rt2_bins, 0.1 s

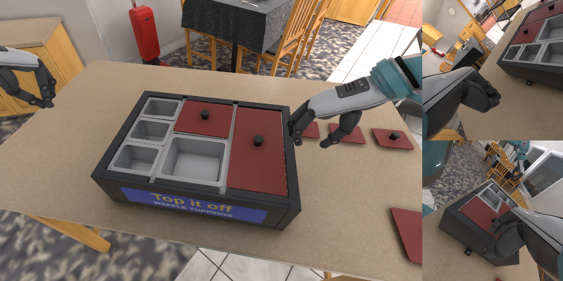R 437 -199 154, -1 2 -100, 22 98 2, 34, tips 15 22 124, 21 71 125, 4 71 125. L 516 351 186, 0 0 -100, -82 57 0, 0, tips 13 -41 123, 22 -48 125, 4 -51 125. Base. Head 0 50. Camera 182 0 458, 64 0 -77, 0 -100 0

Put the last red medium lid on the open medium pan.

0 119 112 124 128 128 128 166 128 128 128 128 128 128 128 128 128 128 128 128 128 128 128 255 128 128 128 128 128 128 128 128 128 128 128 128 128 128
